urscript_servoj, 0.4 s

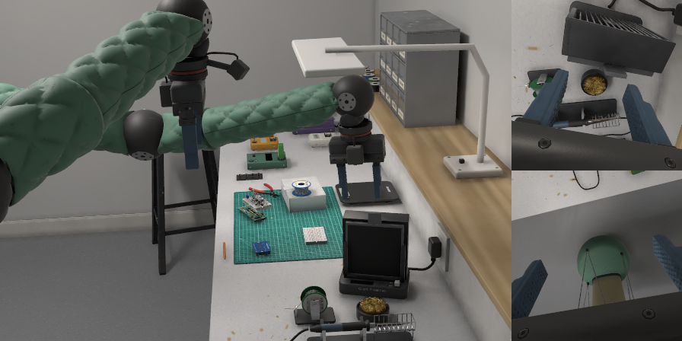R joints 99 38 -84 107 -81 99 -110, 733 -100 446, 0 0 -100, 0 -100 0, 110. L joints 68 15 -44 55 49 -101 98, 1055 168 235, 8 -4 -100, 95 -28 9, 58. Torso joints 810. Camera 823 -1182 818, 1 93 -36, 100 -3 -5
servoj([1.7236, 0.6675, -1.4677, 1.8683, -1.4068, 1.7208, -1.9223]) # right
rq_move(0) # right
servoj([1.1892, 0.2634, -0.7730, 0.9620, 0.8477, -1.7553, 1.7173]) # left
rq_move(122) # left
set_torso([0.810])

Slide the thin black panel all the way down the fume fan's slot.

servoj([1.7222, 0.6667, -1.4684, 1.8654, -1.4079, 1.7204, -1.9251]) # right
servoj([1.0473, 0.4003, -0.7501, 1.3786, 0.8231, -1.7625, 1.8808]) # left
